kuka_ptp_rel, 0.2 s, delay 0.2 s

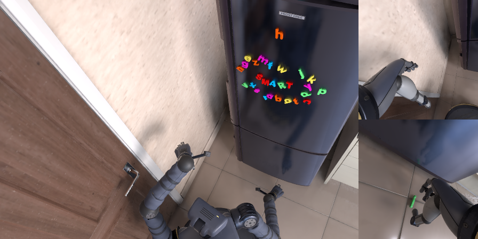R joints -28 18 17 88 -12 -42 62, 266 -509 26, 0 -2 -100, 53 -85 2, 34, tips 15 13 110, 15 80 111, 6 43 74, -10 40 66, -22 39 59. L joints 159 0 -92 55 118 -106 58, 370 -50 938, 0 0 -100, -100 0 0, 96, tips 15 12 123, 21 -106 124, 4 -106 125, -13 -107 122, -28 -104 102. Torso joints 145. Camera -251 -124 2397, 50 4 -87, -28 -94 -20

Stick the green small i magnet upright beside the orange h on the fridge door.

R: PTP_REL {A1 2.60, A2 -0.83, A3 -1.32, A4 -1.11, A5 -4.71, A6 -5.26, A7 -0.98}
R: GRIP(32.7)
R: SET_ring({ring_x 0.9, ring_y 0.0, ring_z -1.5})
R: SET_little({little_x 0.4, little_y 0.1, little_z -1.5})
